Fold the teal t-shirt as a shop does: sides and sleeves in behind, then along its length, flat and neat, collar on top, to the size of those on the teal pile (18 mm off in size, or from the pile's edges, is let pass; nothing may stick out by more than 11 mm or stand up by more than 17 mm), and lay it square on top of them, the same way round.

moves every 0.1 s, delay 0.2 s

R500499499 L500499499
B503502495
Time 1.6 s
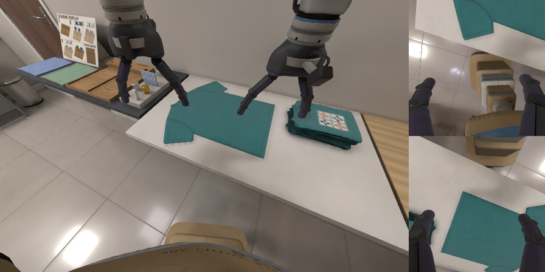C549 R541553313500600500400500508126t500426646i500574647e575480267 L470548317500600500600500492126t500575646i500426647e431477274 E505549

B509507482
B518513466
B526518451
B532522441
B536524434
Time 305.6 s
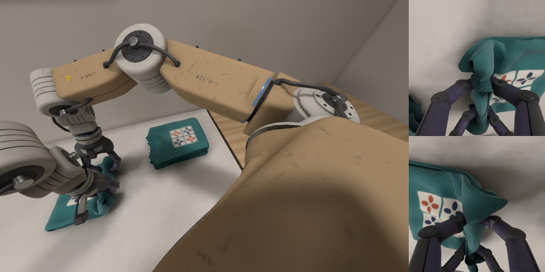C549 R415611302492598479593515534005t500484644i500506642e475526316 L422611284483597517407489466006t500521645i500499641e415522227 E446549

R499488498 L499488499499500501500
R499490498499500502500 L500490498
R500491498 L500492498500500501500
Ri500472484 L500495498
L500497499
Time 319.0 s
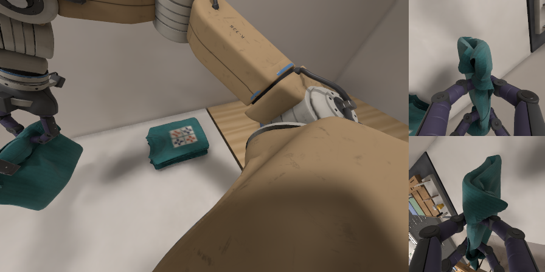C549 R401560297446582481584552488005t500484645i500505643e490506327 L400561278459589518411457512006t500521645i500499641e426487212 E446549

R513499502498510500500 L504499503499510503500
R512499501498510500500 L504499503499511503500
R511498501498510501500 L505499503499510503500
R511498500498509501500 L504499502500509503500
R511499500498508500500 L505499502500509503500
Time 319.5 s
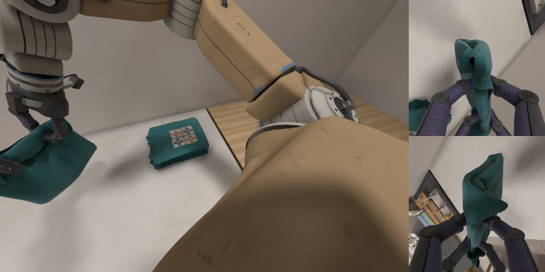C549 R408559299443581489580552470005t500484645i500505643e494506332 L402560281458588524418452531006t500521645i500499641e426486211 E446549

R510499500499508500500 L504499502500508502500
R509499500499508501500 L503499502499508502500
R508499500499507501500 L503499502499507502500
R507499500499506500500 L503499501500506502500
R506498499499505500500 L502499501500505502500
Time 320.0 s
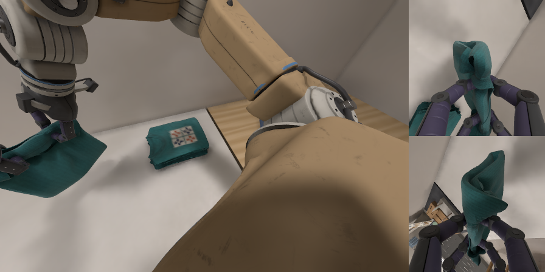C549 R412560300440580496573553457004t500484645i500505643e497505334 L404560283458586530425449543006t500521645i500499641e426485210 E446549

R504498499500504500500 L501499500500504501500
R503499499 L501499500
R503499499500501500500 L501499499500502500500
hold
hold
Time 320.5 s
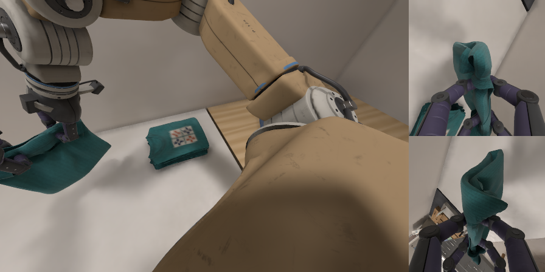C549 R414560300440580499570552452004t500484645i500505643e497505334 L404561284459585532430448548006t500521645i500499641e426485210 E446549

hold
hold
hold
hold
L500499498
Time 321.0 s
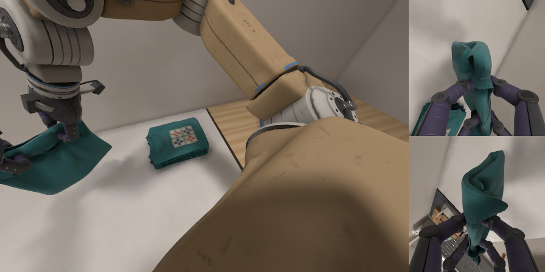C549 R415560300440580499570552451004t500484645i500505643e497505334 L405561284459585533430448549006t500521645i500499641e425485209 E446549

hold
hold
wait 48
B500501496
B500504489
B500507481
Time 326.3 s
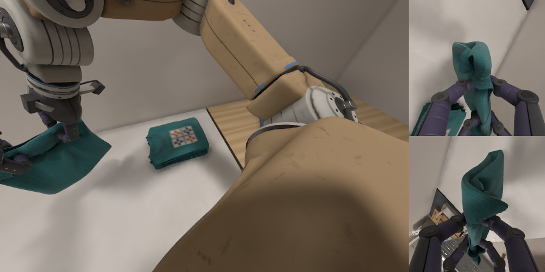C549 R415560300440580499570552451004t500484645i500505643e497505334 L404561284459585533430448549006t500521645i500499641e425485209 E446549

B501510473
B501513464
B501516457
R501498498 B502519450
B502522442
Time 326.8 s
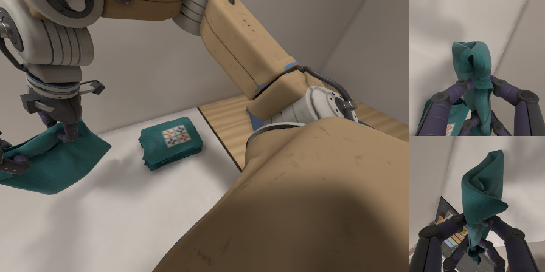C549 R415560300440580499570552451004t500484645i500505643e496505334 L404561284459585532430448549006t500521645i500499641e426485209 E446549

Li500526484 B502523436
B502525432
B503527426
Li500526483 B503528425
B503530420
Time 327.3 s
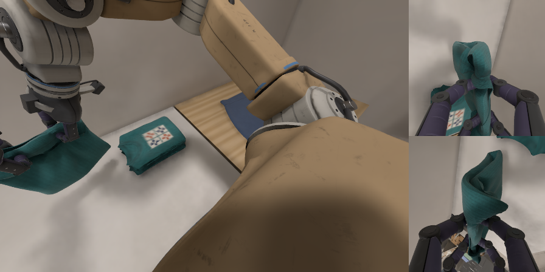C549 R415559300440580499570552451004t500484645i500505643e495505335 L404561284459585532430448549006t500521645i500499642e426485208 E446549

B503530418
B504530417
B504530418
B503530419
Rt500524488 B503529421
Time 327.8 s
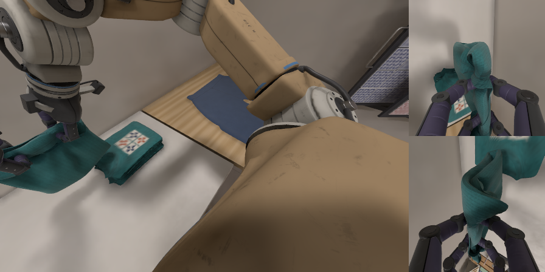C549 R415559300440580499570552451004t500484645i500505643e495505335 L404561284459585532430448549006t500521645i500499642e427485208 E446549

B503528424
B503527428
B503526431
B502524435
B502521442
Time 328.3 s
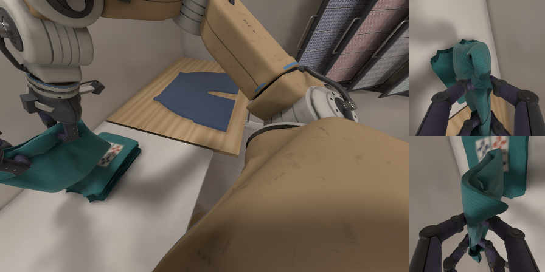C549 R415559300440580499570552451004t500484645i500505643e495505335 L404561284459585532430448549006t500521645i500499642e427485208 E446549

B502519449
B501516456
B501514463
B501511471
B500508479
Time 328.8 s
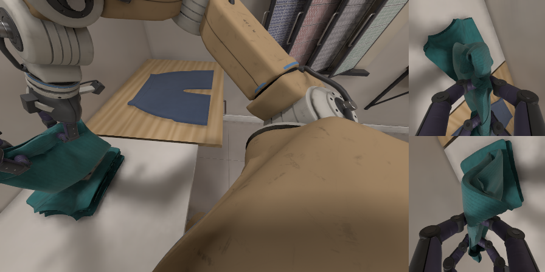C549 R415560300440580499570552451004t500484645i500505643e496505335 L404561284459585532430448549006t500521645i500499642e426485209 E446549

B500504488
hold
hold
hold
hold
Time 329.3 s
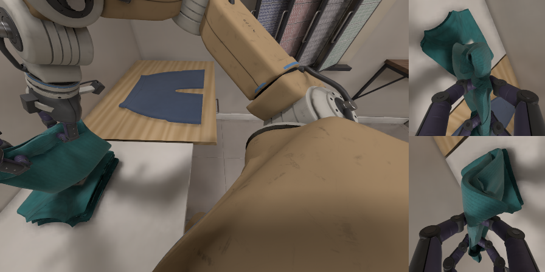C549 R415559300440580499570552451004t500484645i500505643e497505334 L404561284459585532430448549006t500521645i500499642e425485209 E446549

hold
hold
hold
hold
hold
E510500
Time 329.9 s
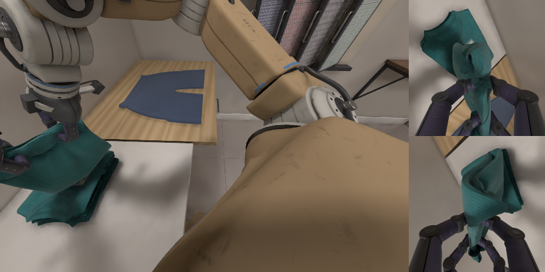C549 R415559300440580499570552451004t500484645i500505643e497505334 L404561284459585532430448549006t500521645i500499642e425485209 E446549

E534501
E567502
E600504
E625505
E638505
E639505
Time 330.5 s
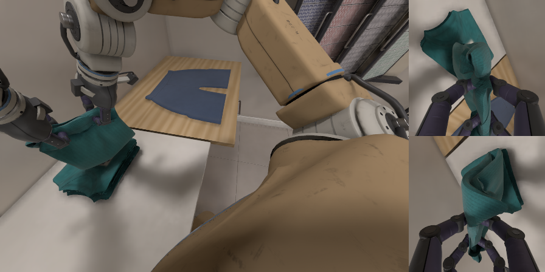C550 R434559318441580513557552436004t500484645i500505643e522504332 L420560305468585541443448564006t500521645i500499642e423485227 E459550

E625505
E600504
E565503
hold
hold
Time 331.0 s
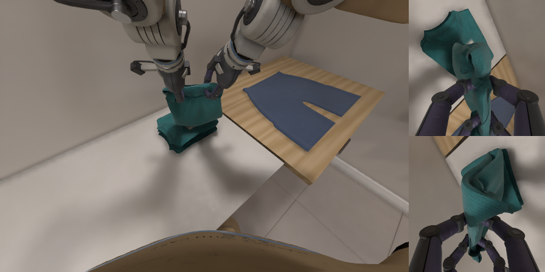C551 R507559340463580548503552415004t500484645i500505643e584504294 L488560338502585552497448585006t500521645i500499642e440484277 E499551

hold
hold
hold
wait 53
R500499500500502500500 L500499501500502500500
R501499501500503501500 L501499504500503501500
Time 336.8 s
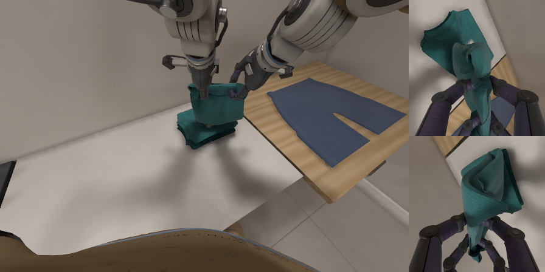C552 R520559338469580552493552415004t500484645i500505643e591504284 L501560339508585552507448585006t500521645i500499642e447484284 E506552

R501499502500504501500 L501499505501504501500
R501500502500505501500 L501500505501505501500
R501500502500506501500 L501500506501505501500
R502500503500506501500 L501499507501506501500
R502500503500506501500 L502500508501506501500
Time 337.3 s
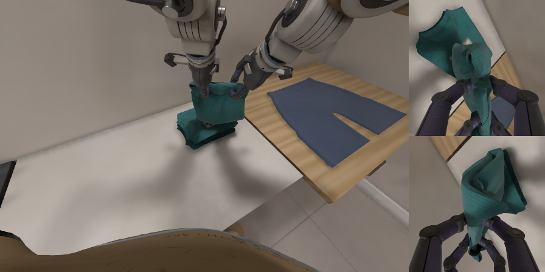C552 R521559340472580553486552416004t500484645i500505643e590504284 L502560342510585551514448584006t500521645i500499642e446485285 E506552

R501500503500506501500e496496499 L502500509501506501500
R501500504501506501500 L503500509501507501500
R502499504501507502500e496496499 L502500508501507501500
R502500504500507502500 L503500509501507500500
R502499504500507501500 L503500510502508500500
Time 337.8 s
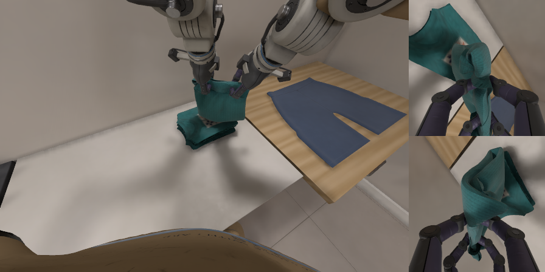C552 R522560343476579557476552418004t500484645i500505643e588502284 L504561347514585551524447581006t500521645i500499642e446487286 E506552

R502500504501508501500 L503500511502508501500
R501500504501508502500 L503500510502508501500
R502500505500508502500 L504500510502508501500
R502500505501508502500 L504500510501508501500
R501500505501508501500 L504500511501508501500
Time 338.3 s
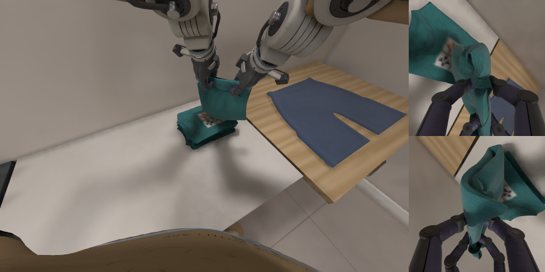C552 R523561346482578560462551422004t500484645i500505643e585502284 L506562353520584551537445575006t500521645i500499642e446489289 E506552

R502500505501508501500e490496500 L504500511502508501500
R502500505501508502500e491495499 L504500511502508501500
R501500505501508502500e491497500 L504500510502508500500
R501500505501509502500 L504500510502508500500
R501500505501508501500 L504500511502508501500
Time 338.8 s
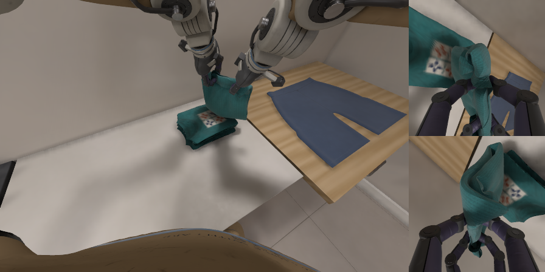C552 R525561350489577563450550429004t500484645i500505643e581501284 L509562360525583549549445568006t500521645i500499642e447492291 E506552

R502500505501508501500 L505500511502508501500
R501500505501508502500e489499501 L505500510502508500500
R501500505501508502500e488497499 L504500510502508500500
R500500505501508501500e488498499 L504500509502508500500
R501500505501507501500 L504500509502507500500
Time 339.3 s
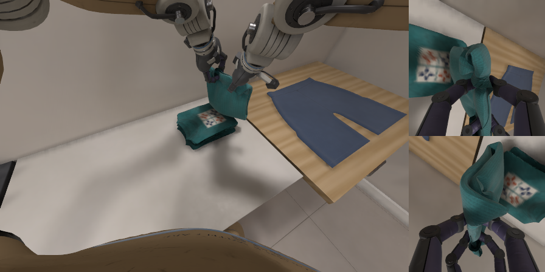C552 R526563353496576565438549439004t500484645i500505643e575500285 L512563366532582547559444558006t500521645i500499642e448496293 E506552

R501500505501507501500 L505500509502507500500
R501500504501507501500 L505500508502506500500e505515507
R501499504502507501500 L504499507502506500500e505515507
R501499504502506501500 L503500507502506500500e506514506
R500500503501506501500 L504500506502506500500e508514505
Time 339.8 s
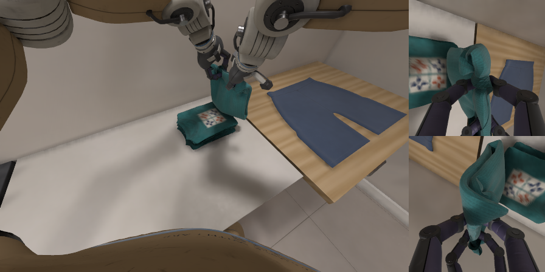C552 R526563357503575566430549448004t500484645i500505643e570500285 L515564371537581545566443549006t500521645i500499642e450501296 E506552

R501500503501505501500 L503500506501505500500
R501499503501505501500e490501500 L503500506501505500500
R500499503501504501500 L503499505501504500500t500475489
R500499502501504500500e491499498 L502499503502503500500
hold
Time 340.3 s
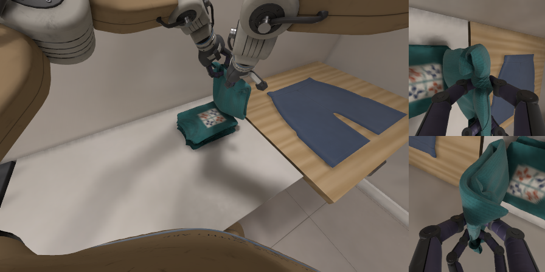C552 R527564360508574567424548456004t500484645i500505643e565501285 L517565376541581542571442541005t500521645i500499642e454507298 E506552

L499499499501501500500
hold
hold
hold
hold
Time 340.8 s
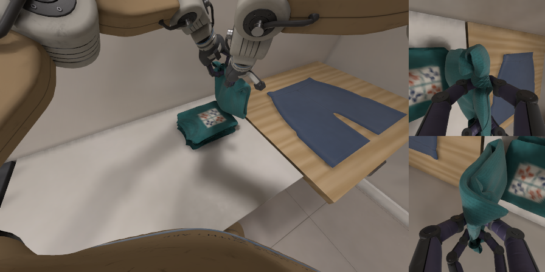C552 R527564360510574567423548459004t500484645i500505643e563500285 L517564377542580542572442538005t500520645i500499642e455508298 E506552

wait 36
R502498499 L501499499500500499500
R504498500 L503500500
R506499501 L505500501501500498500
R507500502 L506500501502500498500
R507500502 L506501501502500498500
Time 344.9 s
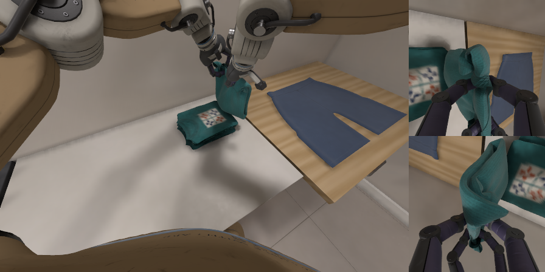C552 R528564361510574567423548458004t500484645i500505643e563500285 L518565377543580542571441538005t500520645i500499642e456509298 E506552

R507501502 L506502501502500497500
R506503501 L505504501
R505504501 L504505501501500498500
R504505500 L503505500501500498500
R502505499 L501506499
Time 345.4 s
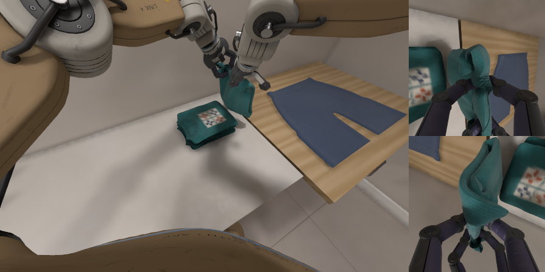C552 R532566363510574567423548458004t500484645i500505643e566501285 L522567379546577544569437537005t500520645i500499642e457512299 E506552

R501504499 L500505498501500499500
R500504498 L499504498
R497502497500500501500 L496502497500501501500
R494501495 L493501495
R493500494500500501500 L492500494499500502500
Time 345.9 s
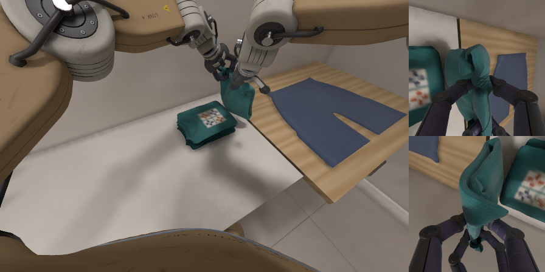C552 R533569363510574567423548458004t500484645i500505643e567503286 L523570380548576545567436537005t500520645i500499642e456514300 E506552

R491500494499500502500 L491500493499500503500
R491501494 L490501493499500503500
R491502493499501502500 L489502493498500503500
R490502493499500503500 L489502493498500503500
R489502492499500503500 L488502492498500504500
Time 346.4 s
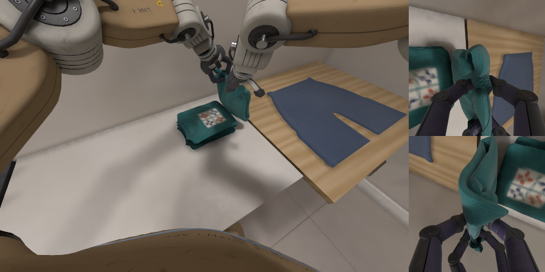C552 R528570361508575566421545458004t500484645i500505643e566503287 L518571377544579543570440538005t500520645i500499642e453512300 E506552

R489502492499500502500 L488503492498500504500
R488503492499500502500 L488503492498500504500i500527482
R487504492498500503500 L487503492498500505500
R488504492498500503500 L487504492498500505500
R489504492499500503500 L487504492497500504500
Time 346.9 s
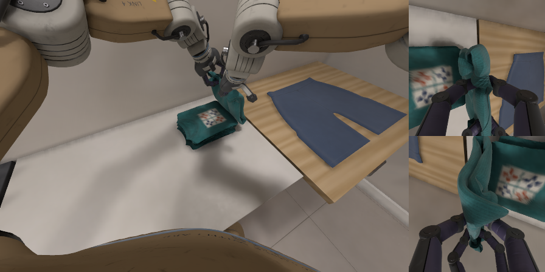C552 R522573357505577564419541457004t500484645i500505643e563505287 L512573374539583540574446540005t500520645i500499642e450509300 E506552

R488505492499500503500 L487505492497500504500
R488505492498500503500 L488505492498500505500e499504502
R488506492498500504500 L488506491498500505500e500504502
R489506492499500504500 L488506492498500505500
R489506492499500503500 L488507492497501505500
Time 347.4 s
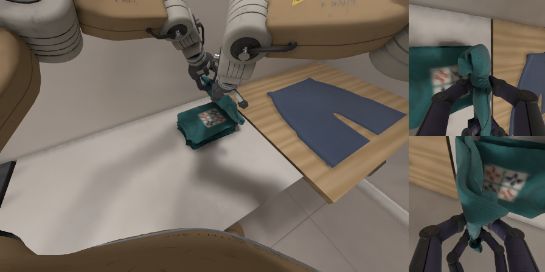C552 R515576354500579561417534456004t500484645i500505643e561507288 L506577370532588537578454542005t500520645i500498642e448507300 E506552

R490507493498500503500 L489507493497501504500
R490508493498500503500 L490507494498500504500
R491507493499500503500 L491507493498500504500
R492507494499500503500 L491507493498500504500
R493507494499500502500 L492507494499500503500
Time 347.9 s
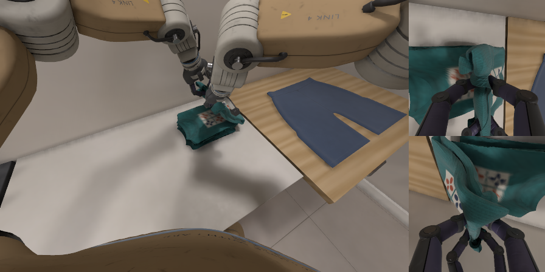C552 R509581351495581559415528455004t500484645i500505643e559509289 L499581367525591532582462544005t500520645i500498643e447507300 E506552

R494507495499500502500 L493507495499500503500e501508503
R494506495499500502500 L494507495499500503500
R495506496499500502500 L495506496499500503500i500528481
R496506496499500502500 L495506496499500502500
R497505496e498501500 L496505496499500502500
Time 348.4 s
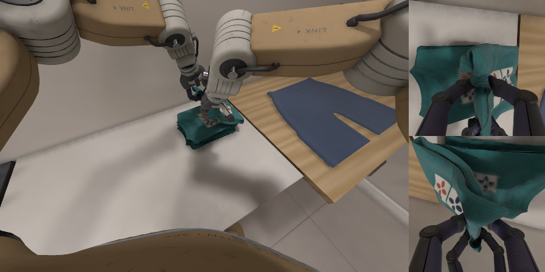C552 R505585349492582557414524454004t500484645i500505643e558512290 L495586365520593530584468545006t500520645i500498643e446508301 E506552

R498502497500500501500e498500500
L499499498
hold
hold
hold
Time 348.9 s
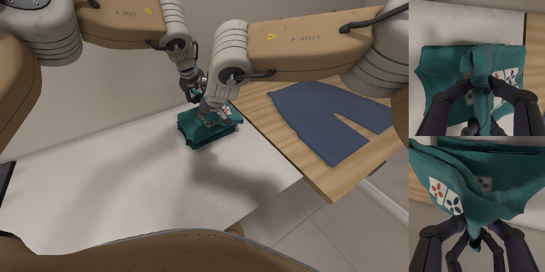C552 R504588348491582557414522454004t500484645i500505643e558513290 L494588364518594529584470545006t500520645i500498643e446509301 E506552

hold
L501499498
R501498499
hold
L500498498
R501498498
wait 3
